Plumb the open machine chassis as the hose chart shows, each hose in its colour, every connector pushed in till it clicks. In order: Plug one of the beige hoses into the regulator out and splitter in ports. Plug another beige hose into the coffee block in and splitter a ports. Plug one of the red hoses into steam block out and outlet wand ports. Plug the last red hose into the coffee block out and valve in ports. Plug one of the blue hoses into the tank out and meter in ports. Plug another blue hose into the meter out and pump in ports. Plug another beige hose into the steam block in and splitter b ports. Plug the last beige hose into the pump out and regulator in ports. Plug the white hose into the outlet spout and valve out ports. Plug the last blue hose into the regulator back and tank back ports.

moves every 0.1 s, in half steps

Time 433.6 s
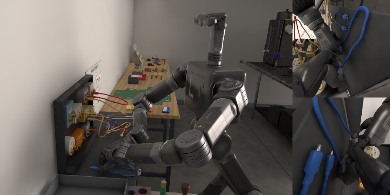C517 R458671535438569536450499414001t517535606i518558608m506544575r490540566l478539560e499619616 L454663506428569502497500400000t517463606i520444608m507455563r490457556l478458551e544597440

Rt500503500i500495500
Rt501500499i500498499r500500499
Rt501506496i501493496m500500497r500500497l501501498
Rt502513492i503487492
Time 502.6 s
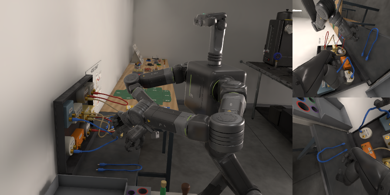C517 R491656540487598518420500440010t517529606i518565608m506544574r490540566l479539559e485591618 L471616498429570508489500401010t517470606i518435607m507457574r490460566l479461560e563575425

R479496522513468512500e493466522 L517530518500490500500
R479496519512468514500e494466518 L517530518500490500500
R476496515510468513500 L514530518499490502500
R473496513510468513500 L512530517499488502500
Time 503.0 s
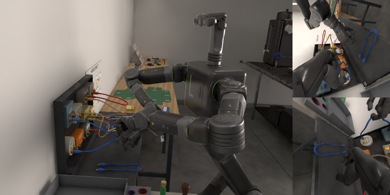C517 R485656544473594522438500422010t517529606i518565608m506544574r490540566l479539559e484584622 L475623501428569502497500400010t517470606i518435607m507457574r490460566l479461560e563576425

R471494506509468514500 L514530518500488500500
R472496501508468516500 L512530517500490500500
R474496495508468516500 L512532514500490500500
R474498491508468516500e497478500 L512532514500490500500
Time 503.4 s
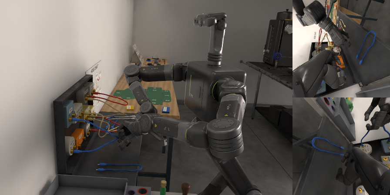C517 R479655544458588520458500409010t517529606i518565608m506544574r490540566l479539559e484580625 L477630504428569497505500400010t517470606i518435607m507457574r490460566l479461560e562580425

R474496485505468516500e497478498 L510532513500490500500
R476496482505468516500 L510532510499492502500
R477496478504468518500 L508534509499492502500
R478496476502466517500 L508532509500494500500
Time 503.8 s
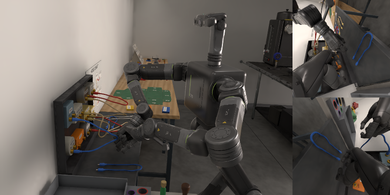C517 R473654540444582512479500402010t517529606i518565608m506544574r490540566l479539559e483576624 L479637505428569492511500401010t517470606i518435607m507457574r490460566l479461560e563588427

R476498475501466518500 L507530508500494500500
R475498474500468517500 L504528505
R473502470500468517500e499498492 L504524505
R468506466500468517500e498502489 L503520502
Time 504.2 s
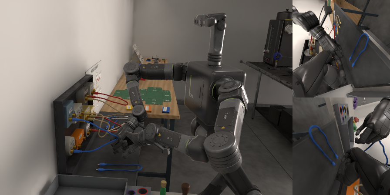C517 R467654533433574498503500400010t517529606i518565608m506544574r490540566l479539559e483575623 L480644506429569490514500401010t517470606i518435607m507457574r490460566l479461560e563593428

R469516467498476513500e500514487 L502516501
R473530475498486506500 L502516501
R481526486 L502510504
R492514494
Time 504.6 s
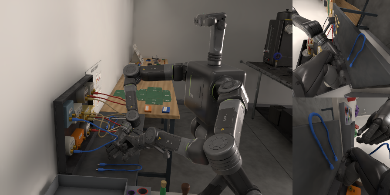C517 R461659527429570490515500401010t517529606i518565608m506544574r490540566l479539559e483579620 L480647506429569490514500401010t517470606i518435607m507457574r490460566l479461560e564595429

R500500500499500502500
hold
L502498501
hold
hold
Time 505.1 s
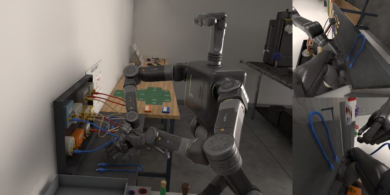C517 R460660527429569489515500401010t517529606i518565608m506544574r490540566l479539559e483580620 L480647506429569490514500401010t517470606i518435607m507457574r490460566l479461560e564595429

hold
R500496500 L500496503
hold
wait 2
R493518502
